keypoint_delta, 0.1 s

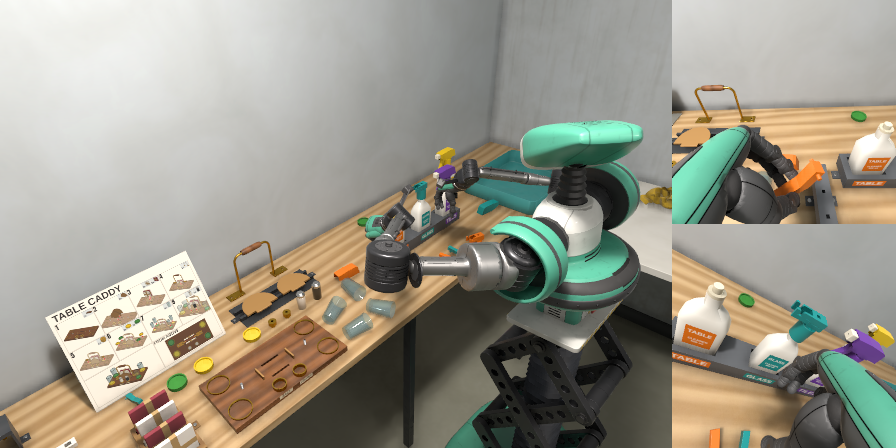R 336 896 1505, 0 100 0, -39 0 92, 55, tips 14 11 124, 23 82 126, 6 82 125, -10 40 66, -21 39 60. L 96 847 1293, 26 84 47, 87 0 -48, 9, tips 15 -31 124, 24 -55 126, 6 -56 125, -10 -43 56, -22 -42 51. Base. Camera 1100, -4 52 85, 100 7 0

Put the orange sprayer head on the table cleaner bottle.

R501501503501500494498500503t500500500i500500500m500500500r500500500l500500500 L501500503492501503507501494t502488497i498508497m500506497r500500500l501501500 B500500500
